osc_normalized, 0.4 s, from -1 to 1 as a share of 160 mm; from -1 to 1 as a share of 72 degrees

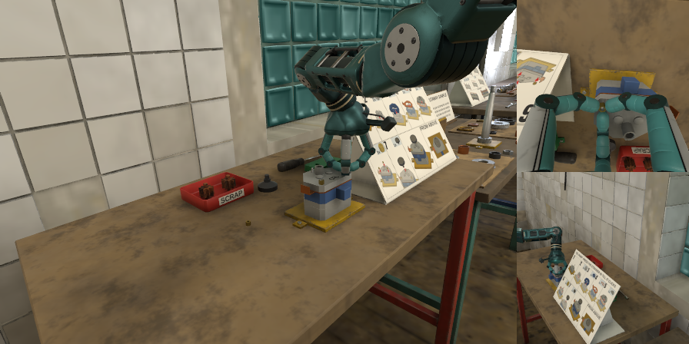R 516 -171 89, 0 1 -100, 33 94 1, 11, tips 0 -15 134, 11 7 135, -12 7 135. Base. Camera 67 351 346, 79 -51 -34, -56 -82 -8

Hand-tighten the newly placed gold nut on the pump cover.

[-0.003, -0.006, -0.001, 0.000, -0.004, 0.028, 1.00, 0.000, 0.046, -0.017, -0.048, -0.032, -0.035, 0.051, -0.031, -0.031, 0.000, 0.000, 0.000]
